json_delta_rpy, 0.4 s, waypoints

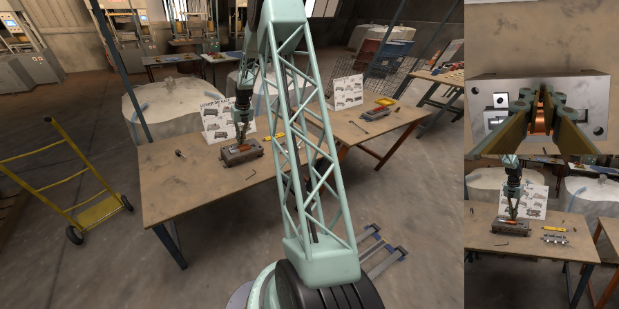R 829 -254 113, 1 1 -100, -17 -98 -1, 7. Base. Camera 56 174 775, 67 -32 -67, -43 -90 0

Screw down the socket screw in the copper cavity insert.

{"arm": {"position": {"x": -2.0, "y": -2.6, "z": 0.0}, "rotation": {"roll": -0.5, "pitch": 0.1, "yaw": -18.3}, "grip": 0.13}}
